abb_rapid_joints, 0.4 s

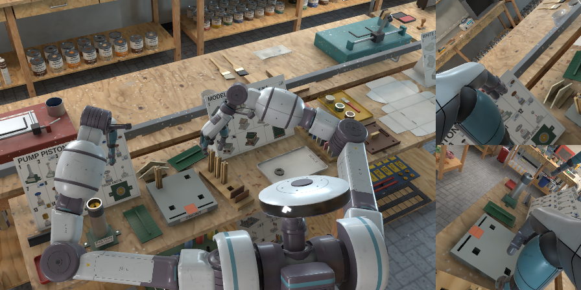R joints 131 18 -82 82 122 -75 -48, 701 153 211, 1 0 -100, -38 92 0, 25, tips 21 26 153, 22 90 155, 9 54 93. L joints 102 79 -34 104 81 -91 20, 661 540 304, 0 0 -100, -100 0 0, 119, tips 22 14 152, 30 -130 154, 6 -130 154. Torso joints 336. Camera -663 388 1449, 74 -14 -66, -16 -99 3
T_ROB_R: MoveAbsJ [131.0,17.9,-82.0,82.4,122.3,-75.2,-48.0], vmax, fine, tool0;
T_ROB_R: g_MoveTo 25.4;
T_ROB_R: Set_thumb [21.0,26.3,152.8];
T_ROB_R: Set_index [21.9,89.8,154.8];
T_ROB_R: Set_middle [8.6,54.5,92.6];
T_ROB_L: MoveAbsJ [102.1,78.9,-33.5,103.7,80.6,-90.8,19.7], vmax, fine, tool0;
T_ROB_L: g_MoveTo 119.0;
T_ROB_L: Set_thumb [21.5,13.7,151.9];
T_ROB_L: Set_index [29.9,-129.7,153.6];
T_ROB_L: Set_middle [5.8,-130.2,154.5];
Set_torso [335.9];

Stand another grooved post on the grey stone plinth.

T_ROB_R: MoveAbsJ [128.5,22.5,-81.8,85.5,122.3,-76.9,-51.2], vmax, fine, tool0;
T_ROB_R: g_MoveTo 25.6;
T_ROB_R: Set_thumb [21.1,26.1,152.8];
T_ROB_R: Set_index [21.7,89.6,154.7];
T_ROB_R: Set_middle [8.5,54.4,92.1];
T_ROB_L: MoveAbsJ [101.7,78.6,-32.8,103.6,80.4,-91.2,19.6], vmax, fine, tool0;
